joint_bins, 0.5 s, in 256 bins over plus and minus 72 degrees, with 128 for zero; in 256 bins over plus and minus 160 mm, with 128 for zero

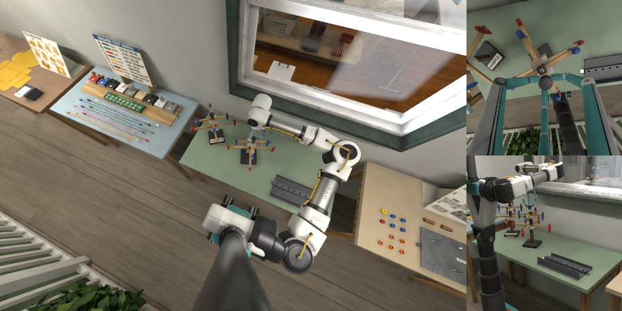R joints 101 14 -92 102 100 -89 -142, 510 88 342, 0 0 -100, -64 -77 0, 27, tips 0 -16 199, 18 11 199, -19 12 199. Torso joints 422. Base. Camera 38 20 1179, 35 15 -92, 39 -92 0

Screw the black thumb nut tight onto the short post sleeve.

128 128 128 128 127 128 128 18 128 128 128 128 128 128 128 128 128 128 128 128 128
